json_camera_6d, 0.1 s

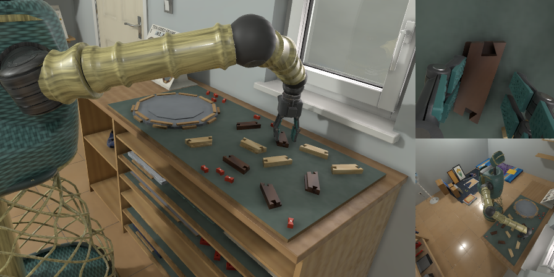R 299 -14 1315, -5 88 46, 100 6 -1, 54. Base. Camera 625, 5 -88 -46
{"arm": {"position": [0.299, -0.014, 1.315], "rotation": [0.032, -0.463, 0.886, 0.998, 0.056, -0.007], "gripper": 0.054}, "base": [0.000, 0.000, 0.000]}

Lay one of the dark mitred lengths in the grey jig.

{"arm": {"position": [0.298, -0.015, 1.315], "rotation": [0.032, -0.463, 0.886, 0.998, 0.055, -0.007], "gripper": 0.014}, "base": [0.000, 0.000, 0.000]}
